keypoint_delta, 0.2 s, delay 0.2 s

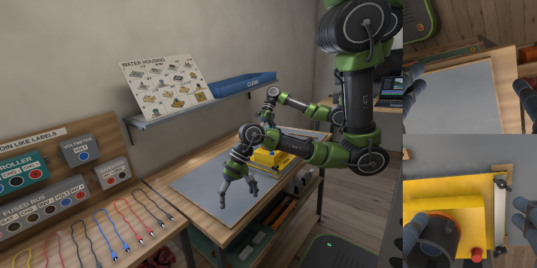R 315 448 1033, -5 100 -5, 74 7 66, 105, tips 0 -62 146, 12 60 146, -12 60 146. L 60 462 548, 0 100 -1, -92 -1 -38, 109, tips 0 64 146, 12 -63 147, -12 -63 147. Base. Camera 586, -5 35 94, 99 16 0

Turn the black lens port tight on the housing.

R565502499497501498504500504t500500500i500500500m500500500 L500500500496500497505500501t500500500i500500501m500500500 B500500500
